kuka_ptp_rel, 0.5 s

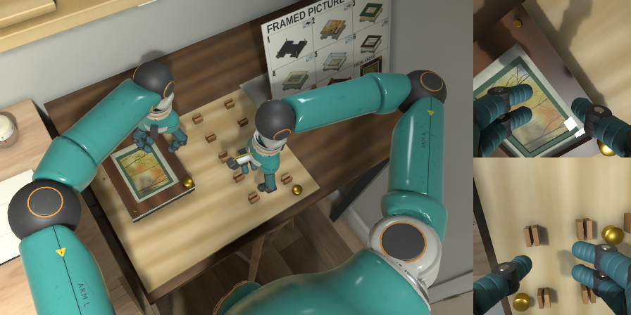R joints 94 76 -63 132 93 -89 82, 385 -193 888, 0 1 -100, 100 -7 0, 35, tips 0 -27 145, 12 26 146, -12 25 146. L joints 122 26 -89 65 -76 82 -66, 561 -44 893, 1 1 -100, -63 -78 -1, 34, tips 0 26 145, 12 -25 147, -12 -26 147. Torso joints 406. Base. Camera 107 139 1728, 36 -33 -87, -54 -83 10

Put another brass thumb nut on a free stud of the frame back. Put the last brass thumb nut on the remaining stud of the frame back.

R: PTP_REL {A1 -10.21, A2 20.69, A3 2.45, A4 8.76, A5 1.11, A6 8.69, A7 -67.60}
R: GRIP(35.3)
L: PTP_REL {A1 3.67, A2 -10.66, A3 -2.64, A4 -3.14, A5 3.17, A6 -2.21, A7 62.38}
SET_torso({t1 2.3})
